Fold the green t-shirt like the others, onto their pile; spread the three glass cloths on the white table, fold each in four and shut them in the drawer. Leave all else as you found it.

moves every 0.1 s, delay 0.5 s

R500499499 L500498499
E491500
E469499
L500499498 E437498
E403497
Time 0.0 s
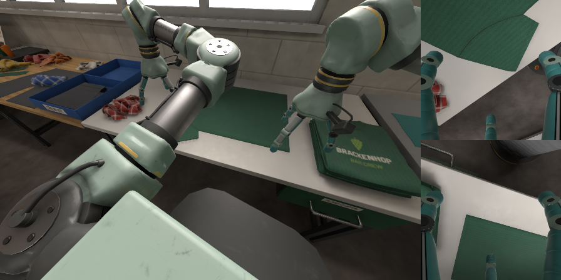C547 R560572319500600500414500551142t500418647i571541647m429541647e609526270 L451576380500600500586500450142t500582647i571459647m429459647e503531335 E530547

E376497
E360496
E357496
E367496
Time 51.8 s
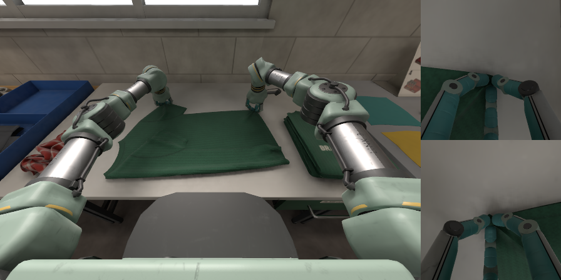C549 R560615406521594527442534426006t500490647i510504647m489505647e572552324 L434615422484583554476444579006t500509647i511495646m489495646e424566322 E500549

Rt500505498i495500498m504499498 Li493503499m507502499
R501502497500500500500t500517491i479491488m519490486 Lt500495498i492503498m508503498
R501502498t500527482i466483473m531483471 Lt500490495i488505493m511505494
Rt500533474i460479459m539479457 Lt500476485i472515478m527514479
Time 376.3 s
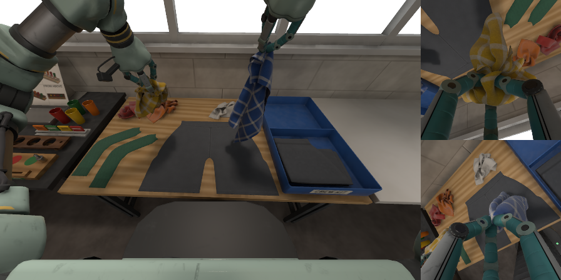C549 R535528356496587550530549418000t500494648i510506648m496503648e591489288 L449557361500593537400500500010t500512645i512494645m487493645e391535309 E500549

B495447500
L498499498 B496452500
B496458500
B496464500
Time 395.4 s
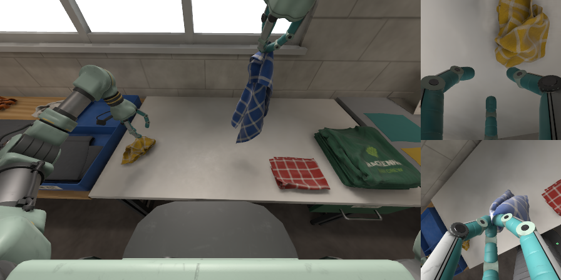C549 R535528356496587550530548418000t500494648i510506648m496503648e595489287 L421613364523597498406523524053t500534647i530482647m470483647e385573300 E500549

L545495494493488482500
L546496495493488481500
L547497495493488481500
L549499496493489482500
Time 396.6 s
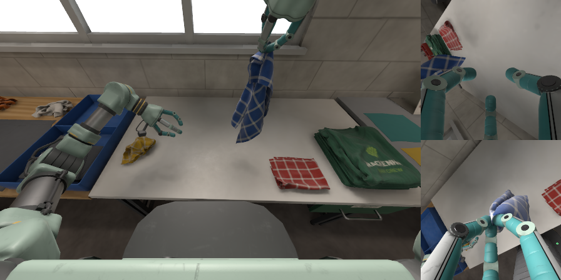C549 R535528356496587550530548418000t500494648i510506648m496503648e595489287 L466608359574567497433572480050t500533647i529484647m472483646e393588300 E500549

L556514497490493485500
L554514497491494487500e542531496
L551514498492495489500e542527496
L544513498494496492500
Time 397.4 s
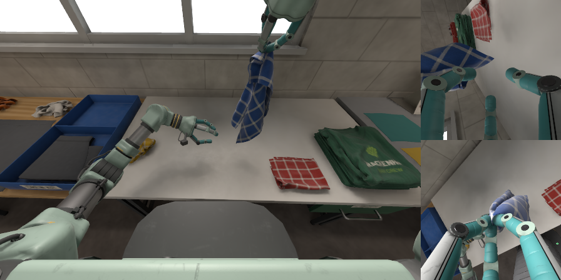C549 R535528356496587550530548418000t500494648i510506648m496503648e595489287 L504615359591542497461581457050t500533647i529484647m472483646e415606302 E500549

hold
hold
hold
L503500498
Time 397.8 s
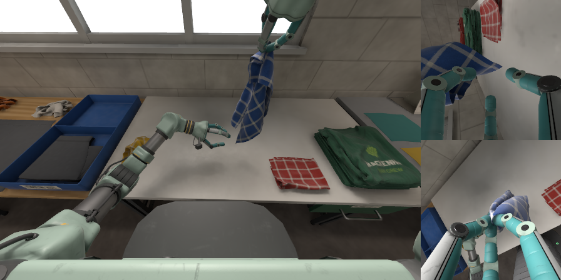C549 R535528356496587550530549418000t500494648i510506648m496503648e595489287 L516619358594535498469581451050t500533647i529484647m472483646e425612301 E500549

L508502498
L514504497499500500500
L518506496
L521507496
L523508496500500500500
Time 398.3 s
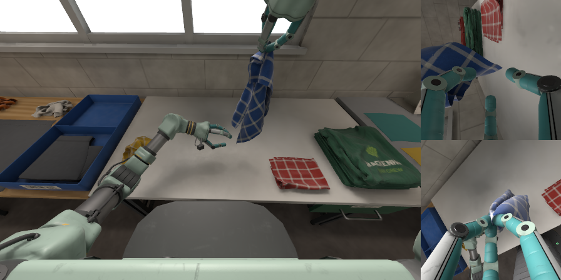C549 R535528356496587550530549418000t500494648i510506648m496503648e595489287 L517620358594534498469582451050t500533647i529484647m472483646e426612300 E500549

L523508496
L523507495
L519506496
L515504497
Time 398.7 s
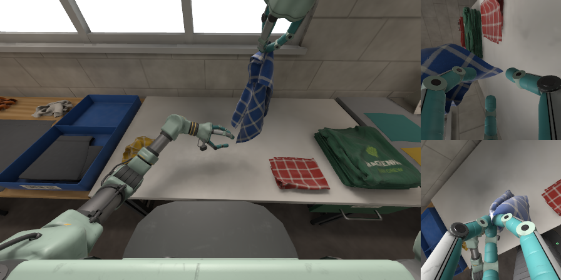C549 R535528356496587550530549418000t500494648i510506648m496503648e595489287 L521621358594534498469581451050t500533647i529484647m472483646e428613301 E500549

L509502498
hold
hold
hold
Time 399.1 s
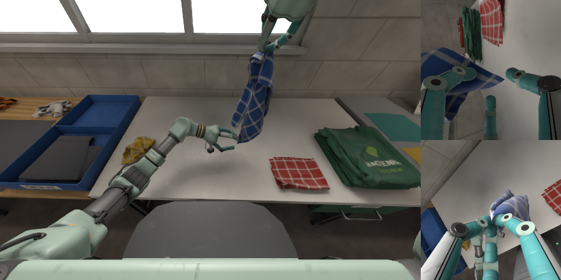C549 R535528356496587550530549418000t500494648i510506648m496503648e595489287 L528624357594534497469581451050t500533647i529484647m472483646e434614301 E500549

hold
hold
hold
hold
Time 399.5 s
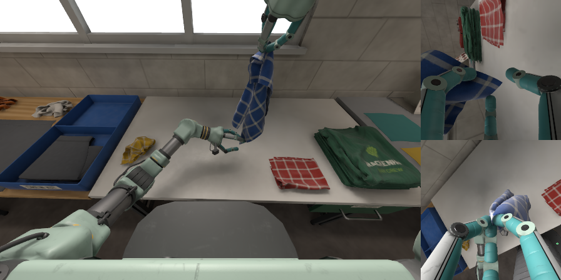C549 R535528356496587550530549418000t500494648i510506648m496503648e595489287 L532626357594534498469581451050t500533647i529484647m472483646e437614301 E500549

L498499499
hold
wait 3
Lt500495500i496502500m504503500
hold
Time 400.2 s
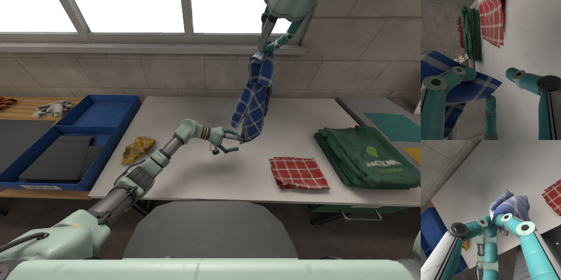C549 R535528356496587550530549418000t500494648i510506648m496503648e595489287 L533626357594534498469581451050t500533647i529484647m472483646e437614301 E500549

Lt500495500i496502500
Lt500495500i496502500m504502500
Lt500495500i496502500m504502500
Lt500495500i496502500m504502500
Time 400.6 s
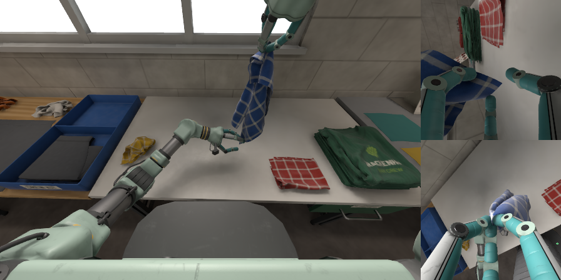C549 R535528356496587550530549418000t500494648i510506648m496503648e595489287 L532626357594534498469581451050t500533647i529484647m472483646e437615301 E500549

Lt500495500i496503500m504502500
Lt500495500i496503500m504502500
Lt500495500i496503500m504502500
Lt500495500i495502500m504503500
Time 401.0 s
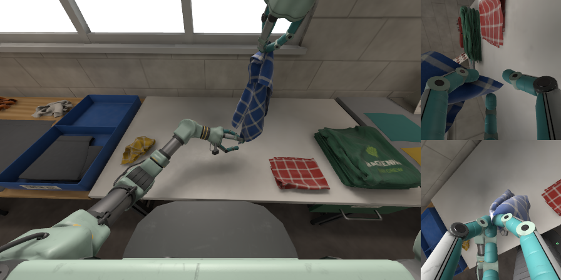C549 R535528356496587550530549418000t500494648i510506648m496503648e595489287 L532626357594534498469581450040t500527647i524486647m476486646e437615301 E500549

Lt500495500i495502500m504503500
Lt500495500i495502500m504503500
Lt500495500i495503500m504502500
Lt500495500i495503500m505502500
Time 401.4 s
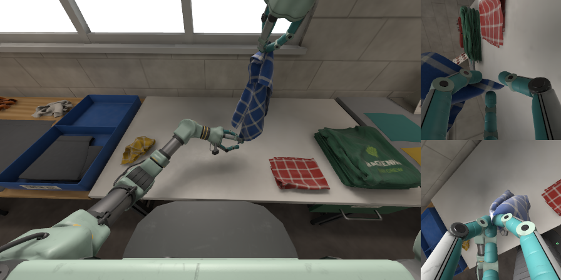C549 R535528356496587550530549418000t500494648i510506648m496503648e595489287 L532626357594534498469581451028t500521647i520489647m480488647e437615301 E500549

Lt500495500i495503500m505502500
Lt500495500i495503500m505503500
Lt500495500i495503500m505503500
Lt500494500i495503500m505503500
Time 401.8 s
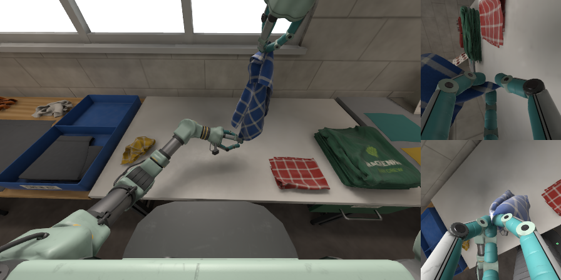C549 R535528356496587550530549418000t500494648i510506648m496503648e595489287 L532626357594534498469581451015t500514647i514492647m485492647e437615301 E500549

Lt500494499i494504499m506504499
Lt500492499i493504499
Lt500494497i494503497m507505496
Lt500486492i485508490m517511489
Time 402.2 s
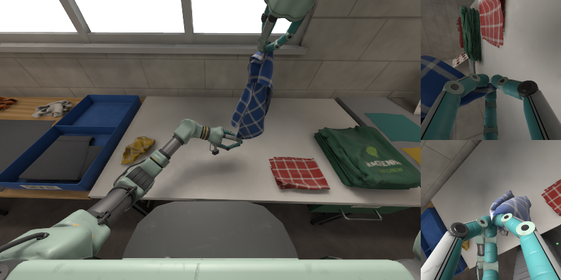C549 R535528356496587550530549418000t500494648i510506648m496503648e595489287 L532626357594534498469581451005t500509647i509494647m490494647e437615301 E500549

Lt500479487i476514482m526517482
Lt500475485i472516478m530519478
Li473516478
Lm529518478
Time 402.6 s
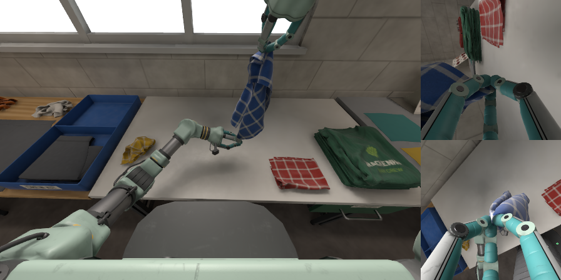C549 R535528356496587550530549418000t500494648i510506648m496503648e595489287 L532626357594534498469581451001t500507649i506497649m490493649e437615301 E500549

hold
hold
hold
hold
